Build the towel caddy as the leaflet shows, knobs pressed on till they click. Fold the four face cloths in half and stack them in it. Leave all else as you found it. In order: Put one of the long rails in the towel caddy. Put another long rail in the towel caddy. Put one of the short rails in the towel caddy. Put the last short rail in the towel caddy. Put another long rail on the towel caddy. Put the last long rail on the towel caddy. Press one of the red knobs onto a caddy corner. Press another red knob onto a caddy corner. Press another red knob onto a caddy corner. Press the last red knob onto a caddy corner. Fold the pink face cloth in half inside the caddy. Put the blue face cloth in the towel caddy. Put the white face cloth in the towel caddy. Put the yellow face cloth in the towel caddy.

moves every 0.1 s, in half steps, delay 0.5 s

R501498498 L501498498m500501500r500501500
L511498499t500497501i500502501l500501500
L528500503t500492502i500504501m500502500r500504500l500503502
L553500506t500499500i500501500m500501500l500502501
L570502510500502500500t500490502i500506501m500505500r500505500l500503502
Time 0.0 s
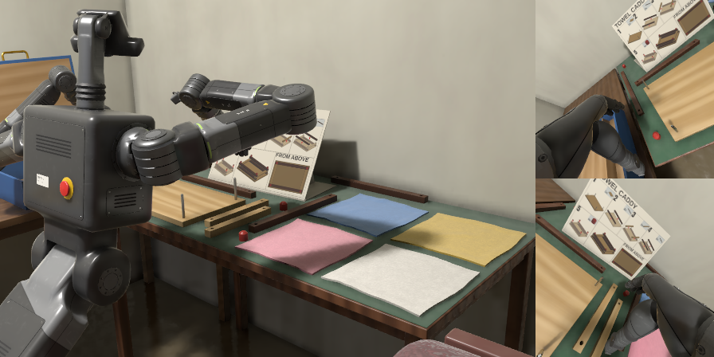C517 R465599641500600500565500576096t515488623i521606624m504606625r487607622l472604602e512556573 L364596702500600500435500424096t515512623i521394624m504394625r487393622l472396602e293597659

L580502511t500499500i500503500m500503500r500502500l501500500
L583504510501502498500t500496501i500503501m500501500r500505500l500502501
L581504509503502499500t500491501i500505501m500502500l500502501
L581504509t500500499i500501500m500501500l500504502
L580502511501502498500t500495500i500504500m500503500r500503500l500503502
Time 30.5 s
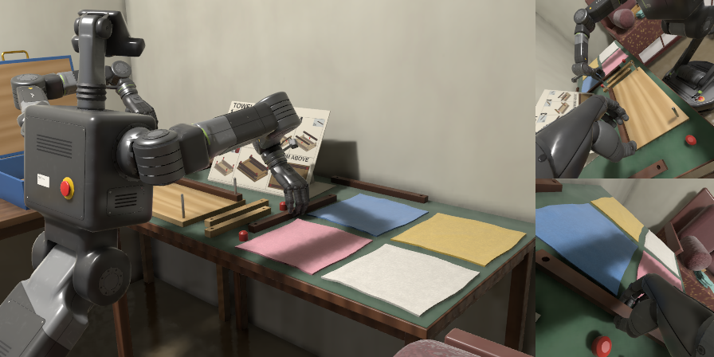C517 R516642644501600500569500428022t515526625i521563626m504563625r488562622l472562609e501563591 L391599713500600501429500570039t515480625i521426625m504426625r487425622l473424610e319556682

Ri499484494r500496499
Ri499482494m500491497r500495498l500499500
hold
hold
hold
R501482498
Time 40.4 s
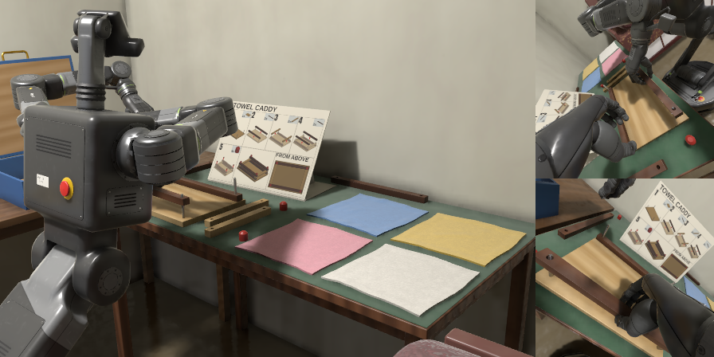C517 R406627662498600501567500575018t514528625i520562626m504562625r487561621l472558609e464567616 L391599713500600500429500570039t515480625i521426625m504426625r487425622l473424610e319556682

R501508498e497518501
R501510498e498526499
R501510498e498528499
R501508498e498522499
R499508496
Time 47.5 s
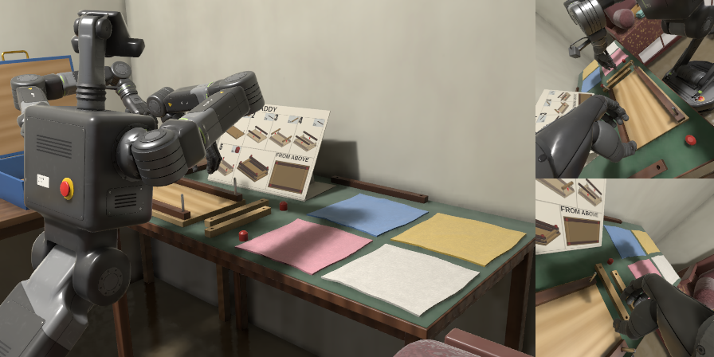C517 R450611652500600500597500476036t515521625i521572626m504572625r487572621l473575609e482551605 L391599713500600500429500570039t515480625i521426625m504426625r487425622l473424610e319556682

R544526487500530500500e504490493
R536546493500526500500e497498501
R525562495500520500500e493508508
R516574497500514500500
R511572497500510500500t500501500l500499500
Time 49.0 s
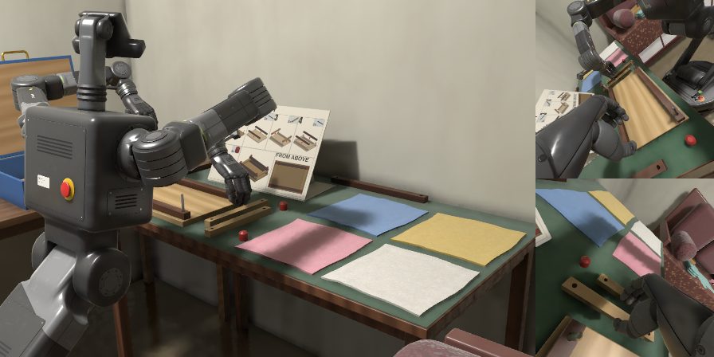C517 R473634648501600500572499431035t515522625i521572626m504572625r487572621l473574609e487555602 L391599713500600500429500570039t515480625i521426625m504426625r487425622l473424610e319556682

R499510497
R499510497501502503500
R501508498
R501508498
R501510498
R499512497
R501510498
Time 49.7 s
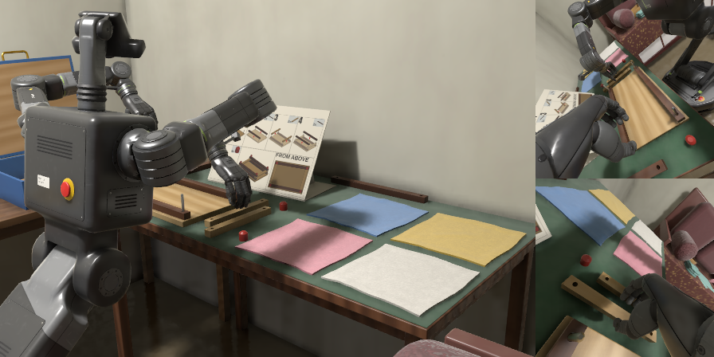C517 R473636647500600500572499430035t515522625i521572626m504572625r487572621l473574609e487557603 L391599713500600500429500570039t515480625i521426625m504426625r487425622l473424610e319556682

R501510498
R501510498
R501510496e501518503
R501506496e502516501
R501498498e497498501
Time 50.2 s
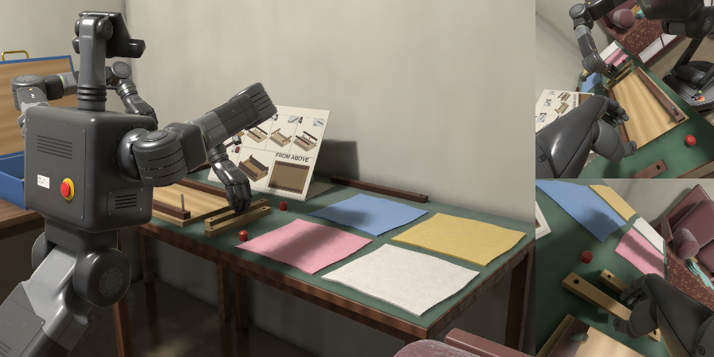C517 R473639648499600500571501430035t515522625i521572626m504572625r487572621l473574609e487559603 L391599713500600500429500570039t515480625i521426625m504426625r487425622l473424610e319556682

hold
hold
Rm500501501
R499498496
hold
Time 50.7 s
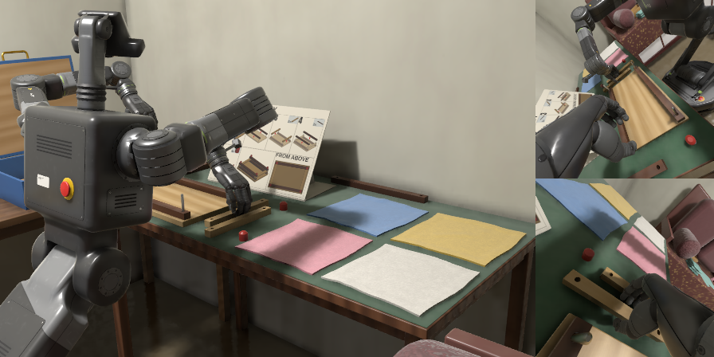C517 R473641648500600500571500430034t515522625i521572626m504571625r487572621l473574609e488561603 L391599713500600501429500570039t515480625i521426625m504426625r487425622l473424610e319556682

Rt500504500i500496500m500497500r500498500l500497500
Rt501505499i500497499m500499499r500496500
Rt501511498i500494499m500497499l500497500
Rt500501500i500499500m500498500
Rt500500501i500499500r500498500l500498500
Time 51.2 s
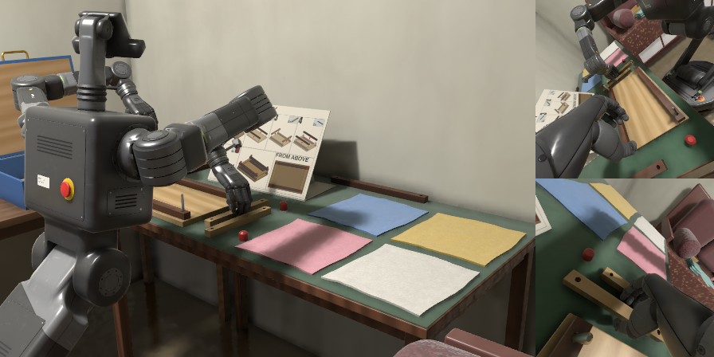C517 R473641648499600500571500430035t515522625i521572626m504571625r487572621l473574609e487560603 L391599713500600500429500570039t515480625i521426625m504426625r487425622l473424610e319556682

Rt499500500m500501500r500496500l500495500
R501500498t501511497i500494499m500498499r500498500l500498500
Rt501518495i500491498m500496499
R501502498t501514496r501498500l500497500
Rt501511497i500493498
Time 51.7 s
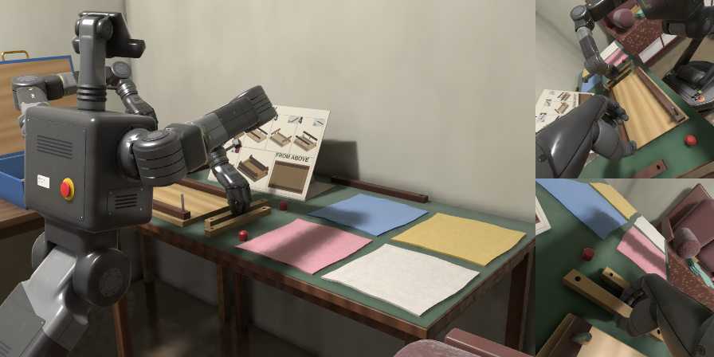C517 R473641648499600500571500430024t516529624i521567625m504568625r487568621l473571609e487560603 L391599713500600500429500570039t515480625i521426625m504426625r487425622l473424610e319556682

R501504496t501508498i499495499
R501498498t501505499i499497500m500499500
Rr500498499
hold
Rt501507498i500495498m500498499l500498500
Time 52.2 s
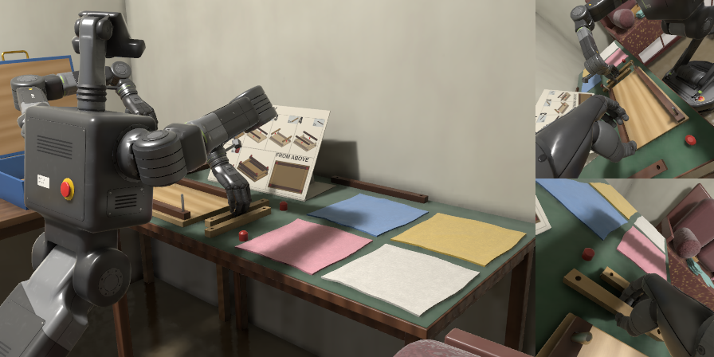C517 R473642648499600500571500430020t515531624i521566625m504567625r487567622l472567609e487560603 L391599713500600500429500570039t515480625i521426625m504426625r487425622l473424610e319556682

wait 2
Rt501511498i500494499m500497500r500499500
Rt502520493i500489497m500495498r500498499
Rt503528489i500484495m500493497r500497499
R501498496r500496499
Rm500492498
hold
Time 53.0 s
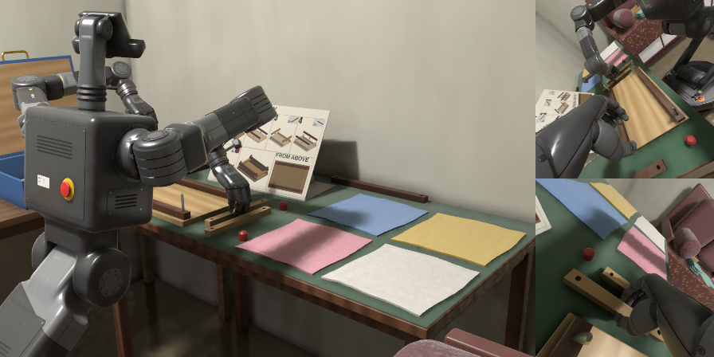C517 R473642648499600500571500430020t515530624i521565625m504566625r488566621l472562609e487561603 L391599713500600500429500570039t515480625i521426625m504426625r487425622l473424610e319556682

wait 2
R499486497
R499472497
R499454497
R499444496
R497440495
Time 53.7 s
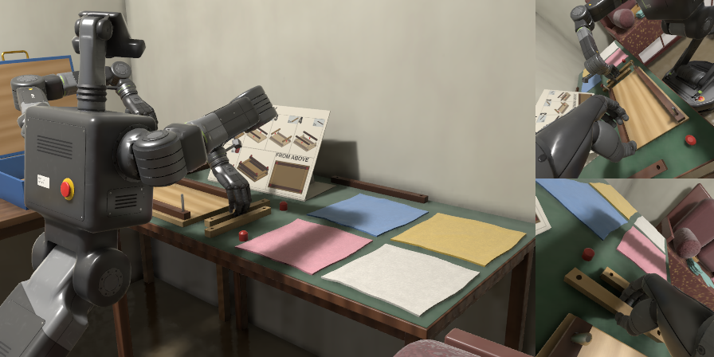C517 R473642648499600500571500430018t516532624i522565625m504566625r488566621l472562609e487560603 L391599713500600500429500570039t515480625i521426625m504426625r487425622l473424610e319556682

R496440494
R494440494
R494440494
R489440496
R482446496e481464500
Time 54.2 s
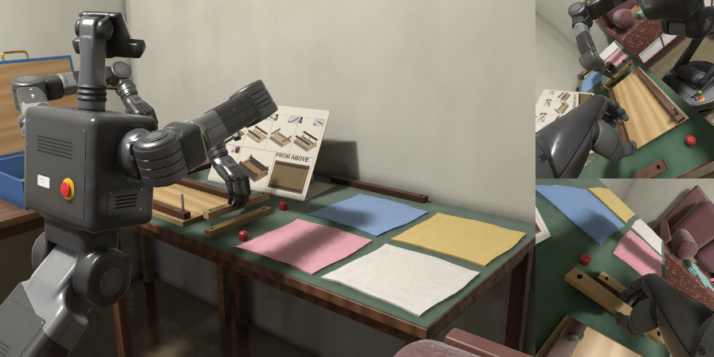C517 R473634647499600500571501430018t516532624i522565625m504565625r488565621l472562609e488556602 L391599713500600500429500570039t515480625i521426625m504426625r487425622l473424610e319556682

R468464502e475482513
R455478509500498500500e477508520
R445494514497496501500t501526490m501492497e478534529
R446494516e476534528
R446502512e471534531
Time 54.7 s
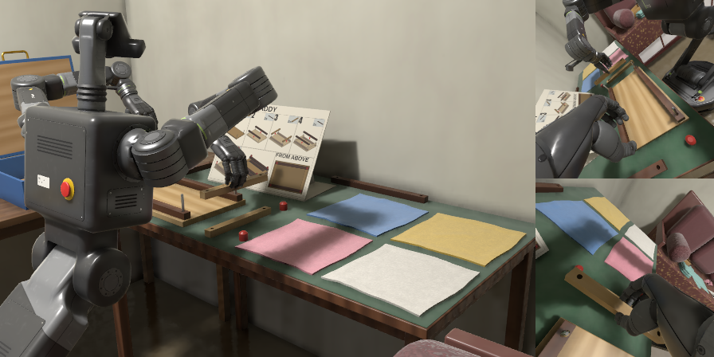C517 R471619647499600500571501430018t516532624i522565625m504565625r488565621l472562609e487548599 L391599713500600500429500570039t515480625i521426625m504426625r487425622l473424610e319556682

R450504511500498500500
R467510506
R485516501
hold
R501502498
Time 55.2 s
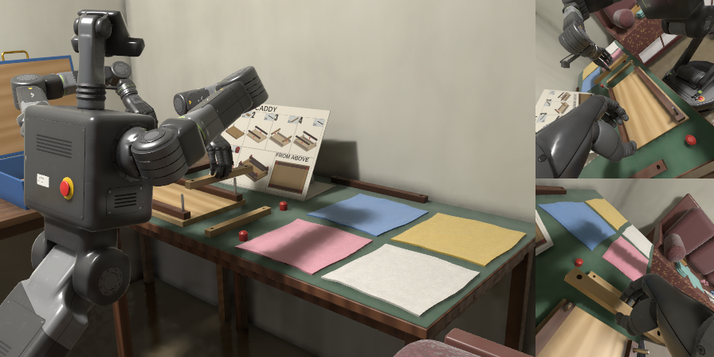C517 R459614649499600499572500431018t516532624i522565625m504565625r488565621l472562609e482549604 L391599713500600500429500570039t515480625i521426625m504426625r487425622l473424610e319556682

hold
hold
hold
R501500496
R501500496499500502500
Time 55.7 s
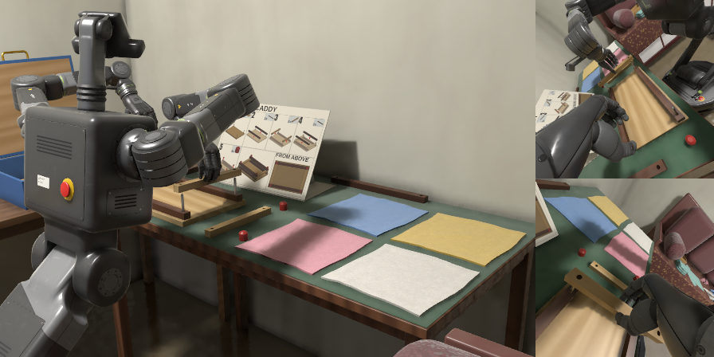C517 R452617652499600499573500432018t516532624i522565625m504565625r488565621l472562609e477553608 L391599713500600501429500570039t515480625i521426625m504426625r487425622l473424610e319556682

R501502496
hold
R501502496
R501504496e501512503
R501506498e501518504
R501504498
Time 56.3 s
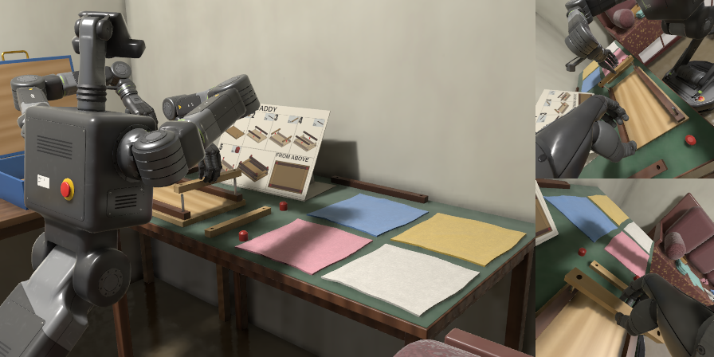C517 R452617651498600499573500432018t516532624i522565625m504565625r488565621l472562609e478554608 L391599713500600500429500570039t515480625i521426625m504426625r487425622l473424610e319556682

R501504498
R499506496
R499506496
R501504496
R501504498
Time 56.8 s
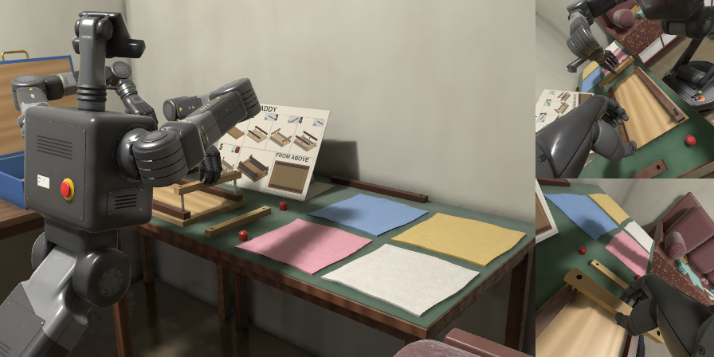C517 R452619652498600499573500432018t516532624i522565625m504565625r488565621l472562609e478556608 L391599713500600500429500570039t515480625i521426625m504426625r487425622l473424610e319556682

R501504498
R499506496
R499508496
R501510498
R501510498e501518503
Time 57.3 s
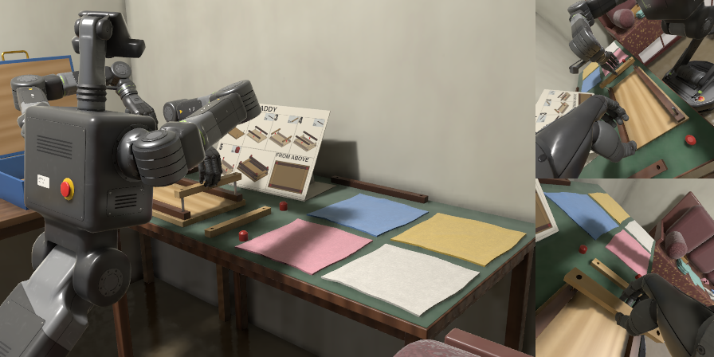C517 R452620651498600499573500432018t516532624i522565625m504565625r488565621l472562609e478557608 L391599713500600500429500570039t515480625i521426625m504426625r487425622l473424610e319556682

R501508496e501520504
R499508496e501518503
R501508498
R501508498
R499508496
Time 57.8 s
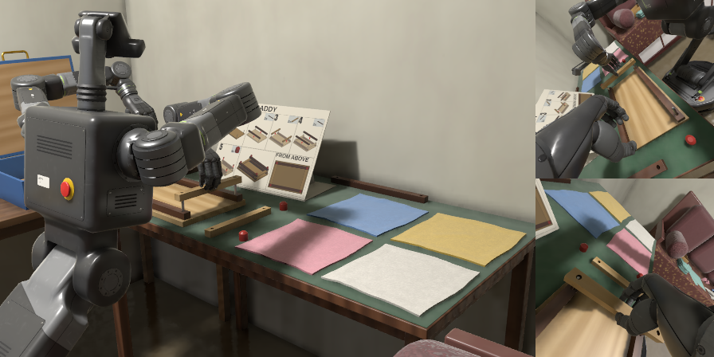C517 R452623652498600498573500432018t516532624i522565625m504565625r488565621l472562609e478558609 L391599713500600500429500570039t515480625i521426625m504426625r487425622l473424610e319556682

R499510496
R501510496t500526490m500491496
R501510498
R501508498
R499508497e499518502
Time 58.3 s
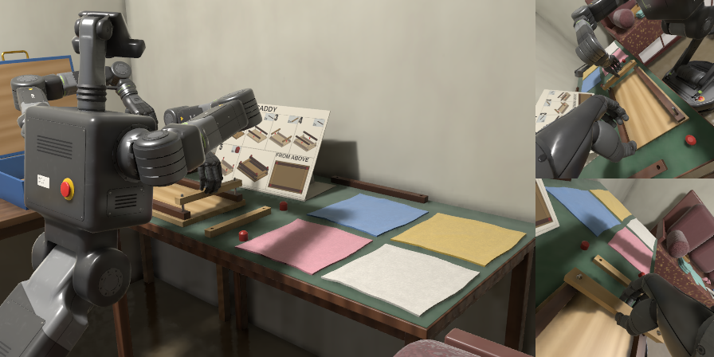C517 R452626652498600499573500432018t516532624i522565625m504565625r488565621l472562609e479562609 L391599713500600500429500570039t515480625i521426625m504426625r487425622l473424610e319556682

R499508497e502522501
R501510496e499518504
R501508496e499514502
R499508496e497508503
R499508496
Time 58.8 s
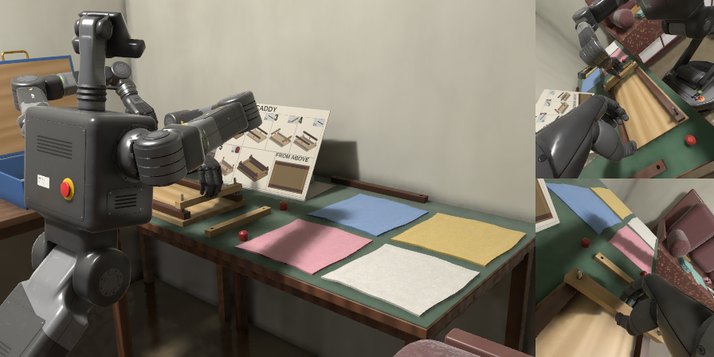C517 R452629651498600498573500432018t515532624i522565625m504565625r487565621l472562609e479564609 L391599713500600500429500570039t515480625i521426625m504426625r487425622l473424610e319556682

R499508497
R501498498
hold
hold
hold
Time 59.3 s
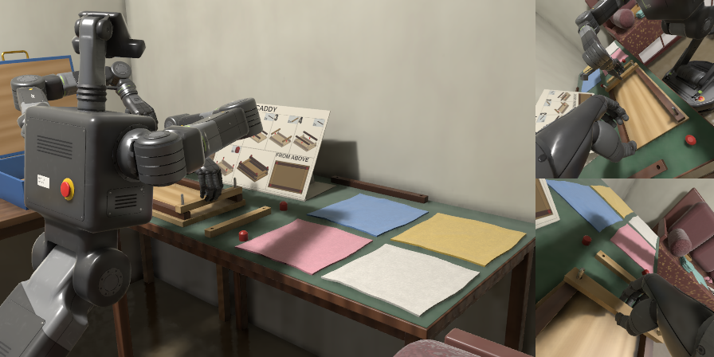C517 R452632651498600499573500432018t515532624i522565625m504565625r487565621l472562609e480567609 L391599713500600500429500570039t515480625i521426625m504426625r487425622l473424610e319556682

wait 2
Rt500519494i499489497m501494498r500498500
Rt500506498i500497499m500498499r500499500
Rt500499500i500501500m500501500r500501500l500501500
Rt500499500i500501500m500501500r500502500l500502500
Rt500498500i500502500m500502500r500502500l500503500
Rt500498500i500502500m500502500r500503500l500503500
Rt500492500i500506500m500506500r500506500l500508500
Rt500492500i500506500m500506500l500510500
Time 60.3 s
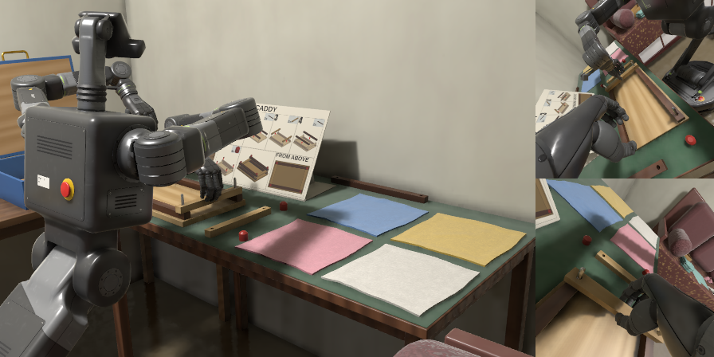C517 R452632651498600499573500432019t515531624i521565625m504565625r487566622l472562609e479567609 L391599713500600500429500570039t515480625i521426625m504426625r487425622l473424610e319556682

Ri500504500m500504500r500504500l500509500
hold
R499494496
R499480496
R501464498e496474499
